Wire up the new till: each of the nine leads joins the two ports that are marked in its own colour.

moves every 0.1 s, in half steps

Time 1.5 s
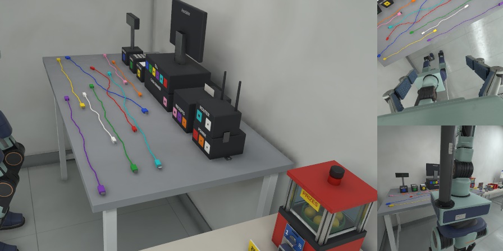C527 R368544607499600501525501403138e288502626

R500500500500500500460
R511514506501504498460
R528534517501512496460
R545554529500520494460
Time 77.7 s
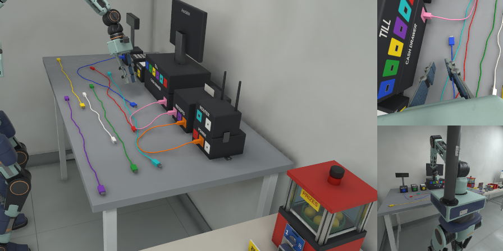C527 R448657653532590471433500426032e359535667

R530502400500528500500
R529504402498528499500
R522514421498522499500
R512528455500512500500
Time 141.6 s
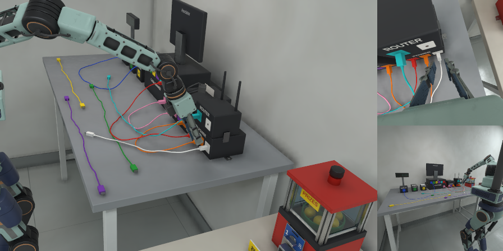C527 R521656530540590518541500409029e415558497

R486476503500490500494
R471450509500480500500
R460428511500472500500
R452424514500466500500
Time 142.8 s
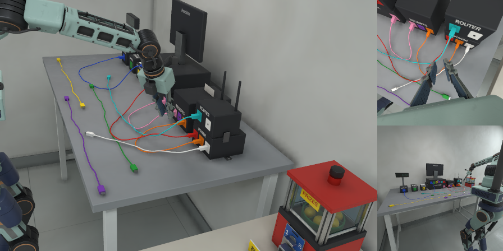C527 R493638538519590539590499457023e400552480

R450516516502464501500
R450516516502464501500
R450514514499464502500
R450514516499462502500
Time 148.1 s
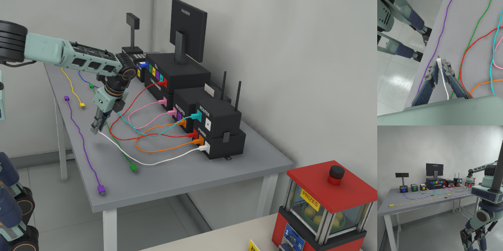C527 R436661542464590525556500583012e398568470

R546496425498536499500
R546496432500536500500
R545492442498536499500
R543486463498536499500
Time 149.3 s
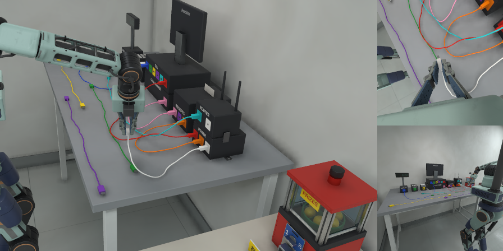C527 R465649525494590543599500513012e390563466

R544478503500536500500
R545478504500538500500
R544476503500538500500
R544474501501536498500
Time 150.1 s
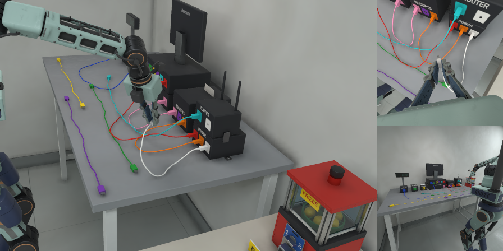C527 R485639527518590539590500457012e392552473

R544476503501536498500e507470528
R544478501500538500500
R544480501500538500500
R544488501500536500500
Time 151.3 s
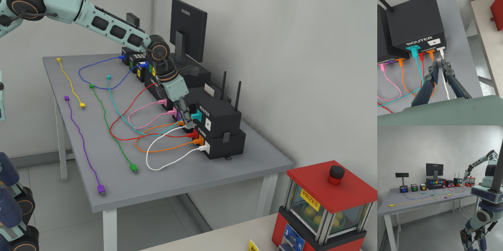C527 R514643530539590518541500409012e408546496

R515504505
R508500503500500500500
R504500501
hold
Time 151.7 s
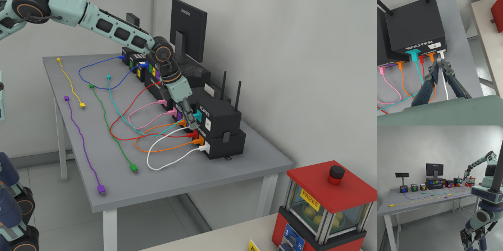C527 R516643531539590518541500409012e410548497

hold
hold
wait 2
R514502509499502502500
R525502518499502504500
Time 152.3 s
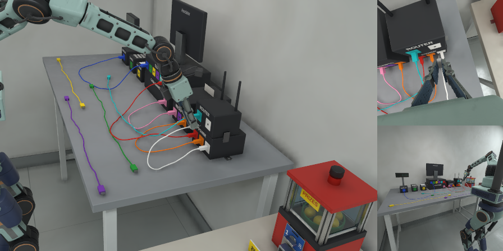C527 R517643531539590518541500409012e411549498

R527502520
R521500512498500499500
R519500507
R516500508
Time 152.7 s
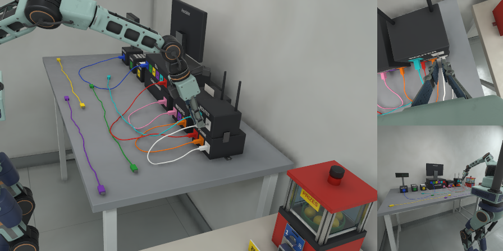C527 R523643535538591517541500409012e415552503

R515500505501500498500
R515500505
R512500507
hold
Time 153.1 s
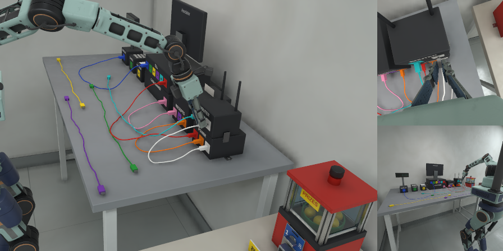C527 R524643535538591517540500409012e416554504

hold
hold
R518500509501500496500
R526500511502500494500e508516501
R526500511503500492500
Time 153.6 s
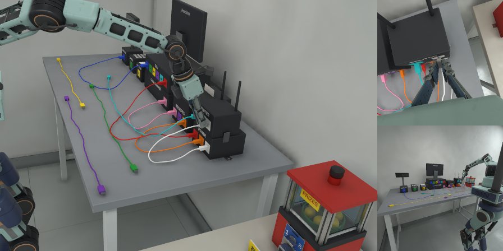C527 R525643536538591517540500409012e417555504

R518500509
R507500505501500496500
R498500499500502500500
R496500499499502502500
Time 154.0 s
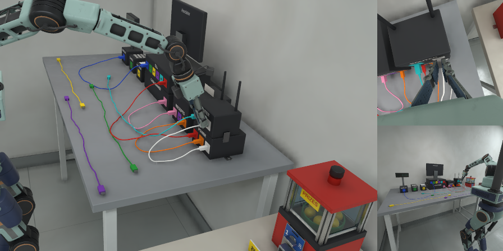C527 R525643536539591517540500409012e416555503

hold
hold
R496500499499500502514
hold
hold
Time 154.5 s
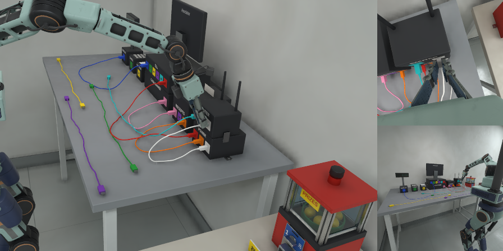C527 R525644536538591516540500408018e416555504

hold
R497496501
R490476498
R478458501500498500500
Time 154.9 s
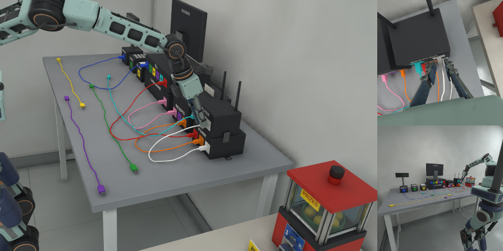C527 R524641535538591516540500408026e415553503

R459460530500492500500
R447476564500486500500
R443490586500482500500
R443498592500480500500e486472510
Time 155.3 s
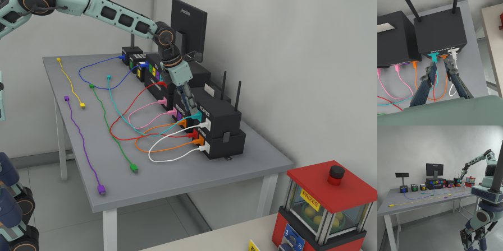C527 R513635547537591520548499413026e410543504

R443500592502480501500
R442502594502478501500
R441500598502478501500
R442502594500480500500
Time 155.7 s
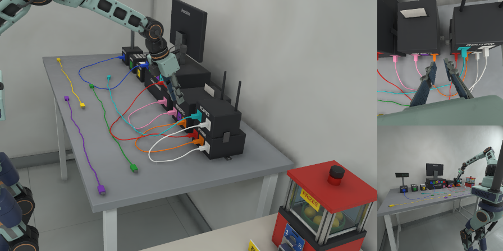C527 R501636568534591526561499421026e407538508

R442502594499480502500
R443500592501480503500e502492524
R442500594502480501500e502494524
R440502593500480500500e504492531
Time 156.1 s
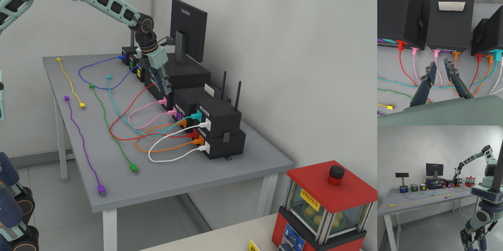C527 R488636588529591531573500431026e407534515

R442500596500480500500
R442500596502478501500
R440502593502478501500
R443502592500480500500
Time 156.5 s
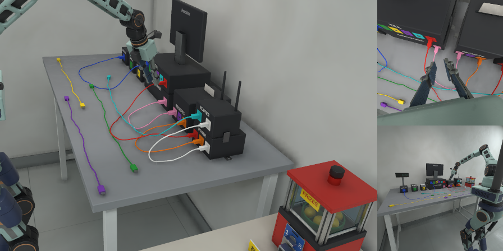C527 R475636609524591535583500444026e408533524

R442502594500480500500
R440504593502480501500e512510543
R441508591502480501500e514514543
R440508593502480501500e514516550
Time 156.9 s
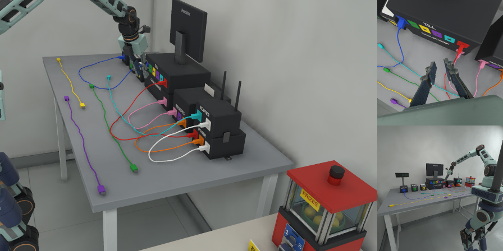C527 R462637630518590538590500457026e410534534

R442508594500480500500e511516553
R442508594500480500500e511518557
R442508594502480501500e510520559
R443508592502480501500e508522558
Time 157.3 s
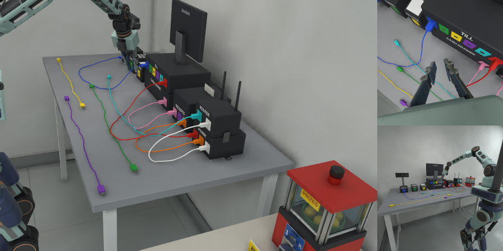C527 R449639650512590541596500471026e413538547

R439510593500480500500e507528562
R441510591501480498500
R440514593503480499500
R444520590502482501500
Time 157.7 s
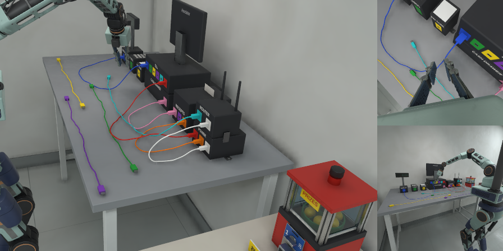C527 R436641671506590542599500486026e414544562

R444528590502482501500
R444534588500480500500
R445538586501482498500e493558572
R448540583503482499500
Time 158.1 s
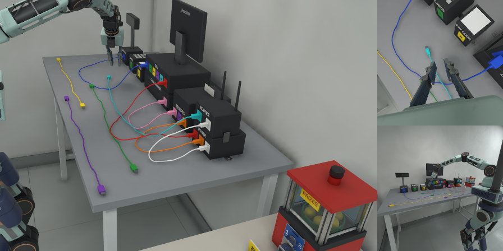C527 R424648690500591542600500501026e413556578

R449542581502482501500
R451544576502484501500
R466544552503490499500
R485542524
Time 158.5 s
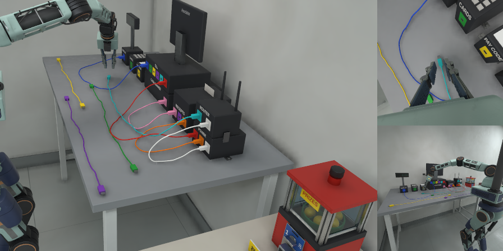C527 R414658706494590542599500512026e408569592

R498526506
R500516500
hold
R500502500500498500500
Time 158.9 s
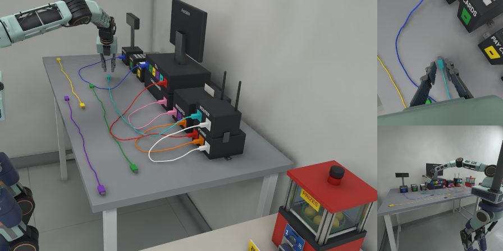C527 R413662707495590543599500512026e408571594

hold
R502500501500500500500
R500502500
R500516500
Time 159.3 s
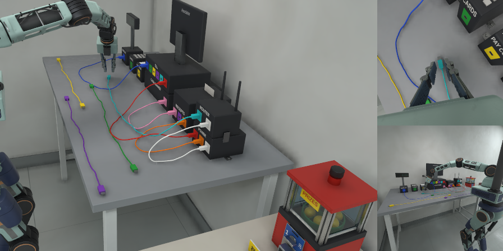C527 R413663707494590543599500513026e408571594

R498532499
R497538501500498500500
R497534501
R500526500
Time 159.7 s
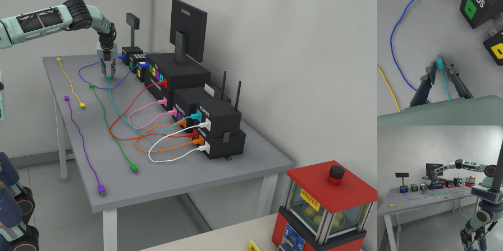C527 R413670707494590543599500514026e408576595

R500516500
R500508500
hold
hold
R500500500500500500474
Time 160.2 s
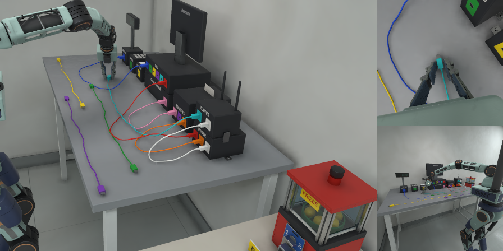C527 R413672707494590543599500514026e408577595

hold
hold
hold
hold
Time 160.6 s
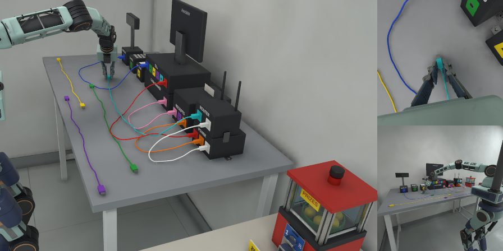C527 R413672707494590543599500514015e408577595

hold
R500494500
R500472500
R503444499500502500500e504474489
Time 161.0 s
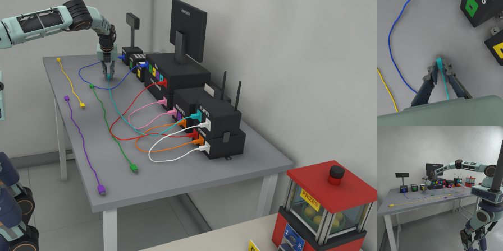C527 R413670707494590543599500514015e408575595

R509424486500506500500e506452477
R517414472500512500500e506432466
R528412453499522502500
R536418441499528502500
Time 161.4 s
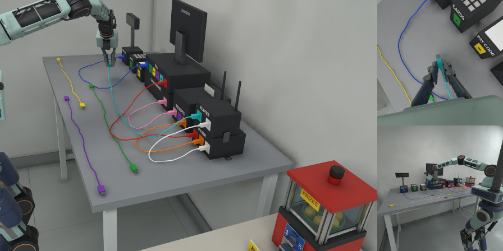C527 R417652701499590544600500504015e409561587

R543422435500530500500
R542424432499532502500
R545436429497534501500
R546452425497536501500
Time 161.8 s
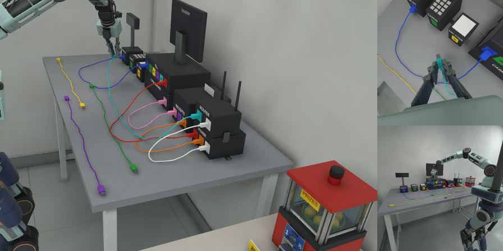C527 R426636686509590543598500479015e407543574

R549472424500538500500e481446453
R550490422500538500500
R549504424500536500500
R549508424498536499500
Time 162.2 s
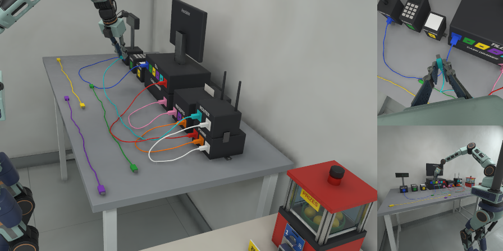C527 R437633669521590539588500452015e402532565

R548510422497538501500
R548512422499538502500
R550512420500538500500
R550510420498538499500e484482486
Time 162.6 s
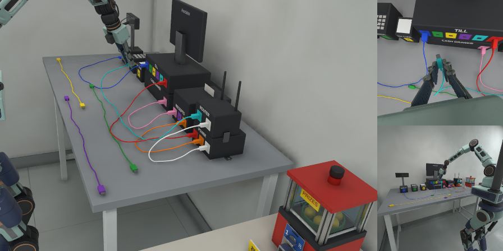C527 R448635651531590531570501429015e397525561

R550510422498536499500
R550512422498536499500
R551518431500534500500
R554526445500530500500
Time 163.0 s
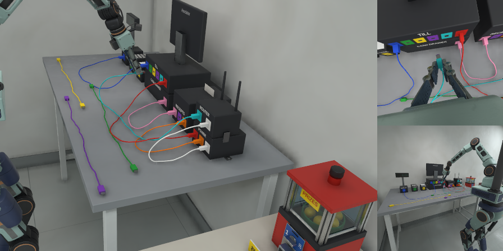C527 R459638635538590521548500413015e395523559

R549530475498518499500
R539528504
R526516511
R516506508
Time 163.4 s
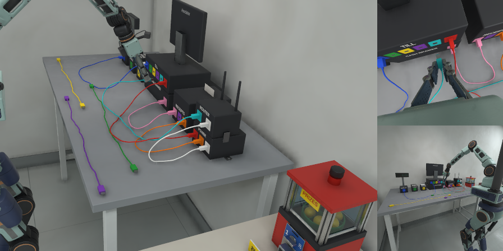C527 R467644633539590517541499409015e400528562

R509498505
hold
hold
R500500500
hold
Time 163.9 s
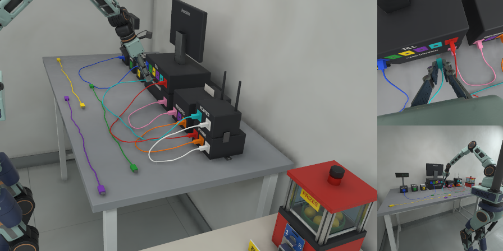C527 R469643633540590518541499409015e400529562

hold
hold
R513502505502502501500
R526502510501504503500
R527502512
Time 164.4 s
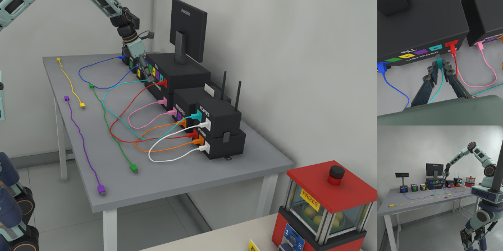C527 R471644634539590517540500408015e402531563

R522500510
R519498507
R517500506501500498500
R519500507
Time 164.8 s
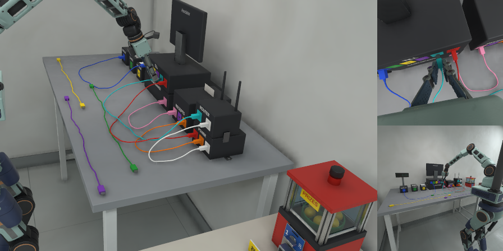C527 R476644636539590517540501408015e405534564

R519500507501500498500e511512500
Re510508497
hold
hold
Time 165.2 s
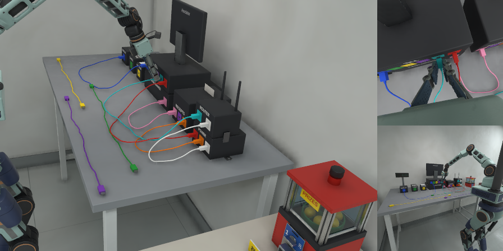C527 R477644637539590518540500408015e406535564

hold
R519500507501500496500
R526500510502500494500
R526500510
R517500506504500495500
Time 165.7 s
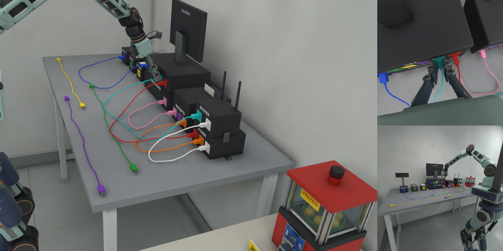C527 R478644638540590517540500408015e407536564

R508500501503500497500
R501500498499500502500
R499500497
hold
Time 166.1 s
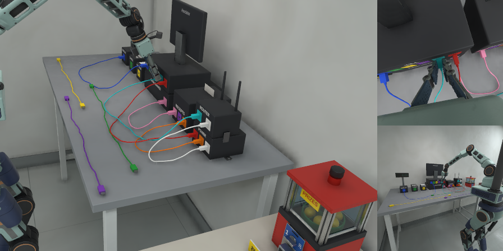C527 R478644638539590518540501409015e407536564

hold
R499500497499502502513
hold
R499500497500500500500
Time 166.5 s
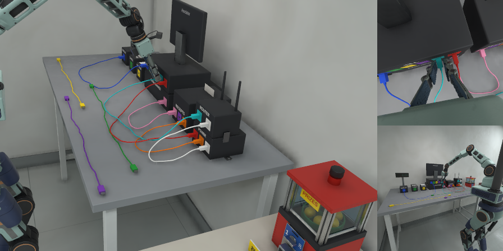C527 R478644637539591517540501408027e407536564

hold
R494488498
R486464493
R482456468500508500500
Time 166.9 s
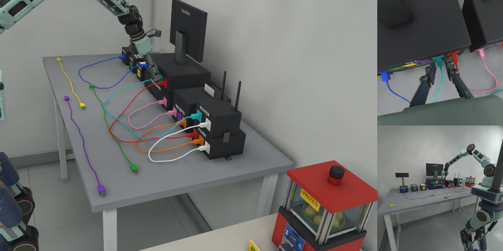C527 R477640636539590518540501408028e405533562

R484468434500522500500
R490486411500532500500
R496498401500536500500e471466475
R497506397499536502500
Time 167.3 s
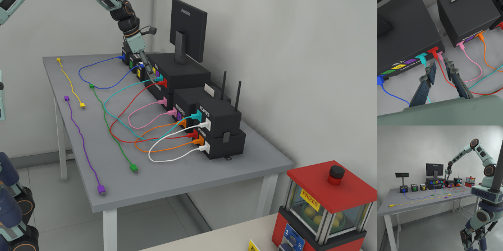C527 R474636619542590509520501402028e397524557

R499512393499536502500
R496516394500538500500
R497518399498538499500
R497522397497538501500
